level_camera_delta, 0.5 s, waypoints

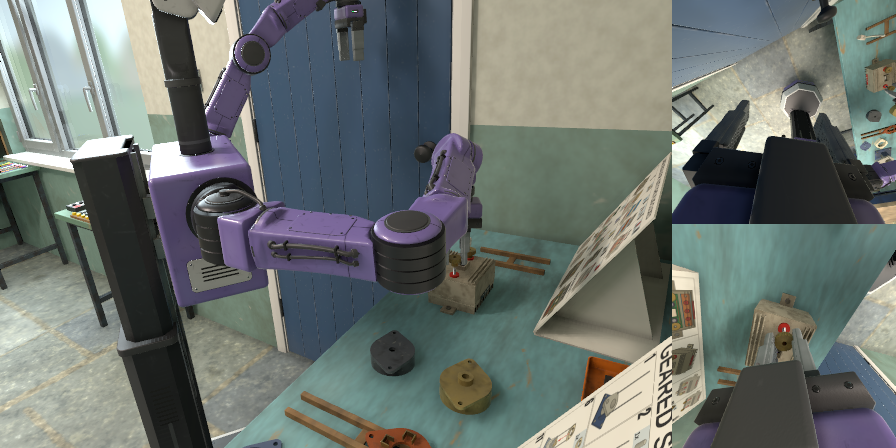R 210 429 833, 0 100 0, -99 0 14, 25. L 39 39 1316, 0 100 0, 34 0 -94, 94. Base. Camera 543, -3 37 93, 100 8 0

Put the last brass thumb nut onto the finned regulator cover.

R500505500500499500475 L500500501 B500500500
